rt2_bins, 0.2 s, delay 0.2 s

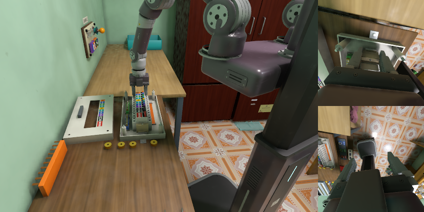R 385 -145 370, 0 0 -100, 0 -100 0, 94. L 433 315 38, -1 0 -100, -35 -94 1, 49. Base. Camera -372 630 502, 75 -40 -52, -46 -89 2

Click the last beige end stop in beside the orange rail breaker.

0 128 128 128 128 128 128 0 128 128 130 129 128 128 149 128 128 128
